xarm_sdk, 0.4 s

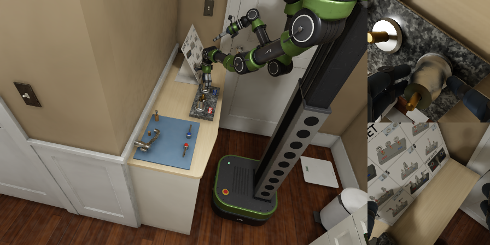R 390 -467 317, 46 -45 -77, -71 -71 0, 126, tips 0 -75 146, 12 74 147, -12 74 147. L 445 -236 78, -13 27 -95, 43 -85 -30, 44, tips 0 31 146, 12 -31 146, -12 -30 146. Base. Camera 333 1028 988, 13 -69 -71, -97 -24 5
right.set_servo_cartesian([390.4, -467.2, 316.8, -179.9, -40.0, -44.9])
right.set_gripper_position(850)
right.move_thumb(0.0, -74.9, 145.6)
right.move_index(11.5, 73.7, 146.7)
right.move_middle(-11.5, 73.7, 146.7)
left.set_servo_cartesian([445.2, -236.4, 77.9, -162.7, 0.0, 26.9])
left.set_gripper_position(299)
left.move_thumb(0.0, 31.1, 145.7)
left.move_index(11.5, -30.6, 146.0)
left.move_middle(-11.5, -30.2, 146.3)
base.move(0.0, 0.0, 0.0)

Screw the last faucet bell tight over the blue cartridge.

right.set_servo_cartesian([390.3, -467.1, 316.9, -180.0, -40.0, -44.9])
right.move_index(11.5, 73.6, 146.8)
right.move_middle(-11.5, 73.6, 146.8)
left.set_servo_cartesian([445.0, -236.2, 77.9, -162.7, 0.0, 26.9])
left.set_gripper_position(241)
left.move_thumb(0.0, 26.1, 145.7)
left.move_index(11.5, -26.6, 147.0)
left.move_middle(-11.5, -26.1, 147.3)
base.move(0.0, -0.1, 0.0)
